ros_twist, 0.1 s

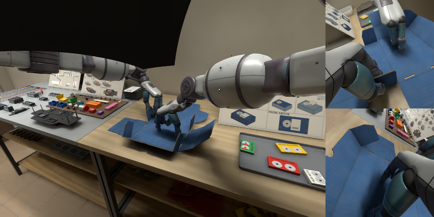R 666 -30 872, 0 0 -100, 23 97 0, 54, tips 21 7 154, 20 109 155, 8 54 91. L 787 113 892, -23 1 -97, 4 100 1, 0, tips 22 -48 152, 29 -66 154, 6 -67 155. Base. Camera 116 -264 1279, 82 38 -43, 40 -92 -4

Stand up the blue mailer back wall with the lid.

right_twist: {linear: {x: 0.000, y: 0.000, z: 0.000}, angular: {x: 0.00, y: 0.00, z: 0.00}}
right_gripper: {position: 0.057}
right_thumb: {thumb_x: 0.000, thumb_y: 0.000, thumb_z: 0.000}
right_index: {index_x: 0.000, index_y: 0.000, index_z: 0.000}
right_middle: {middle_x: 0.000, middle_y: 0.000, middle_z: 0.000}
left_twist: {linear: {x: -0.026, y: -0.002, z: 0.029}, angular: {x: 0.01, y: -0.67, z: 0.00}}
left_gripper: {position: 0.000}
left_thumb: {thumb_x: 0.000, thumb_y: 0.000, thumb_z: 0.000}
left_index: {index_x: 0.000, index_y: 0.000, index_z: 0.000}
left_middle: {middle_x: 0.000, middle_y: 0.000, middle_z: 0.000}
cmd_vel: {linear: {x: 0.000, y: 0.000}, angular: {z: 0.00}}
